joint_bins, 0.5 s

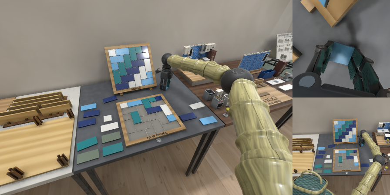R joints 93 35 75 57 -81 -80 -20, 976 -351 21, 1 0 -100, 66 -75 1, 47. Torso joints 626. Base. Camera 134 -19 626, 76 -16 -63, -21 -98 0

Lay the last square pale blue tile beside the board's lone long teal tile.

139 133 128 148 130 120 107 85 124 128 128 128
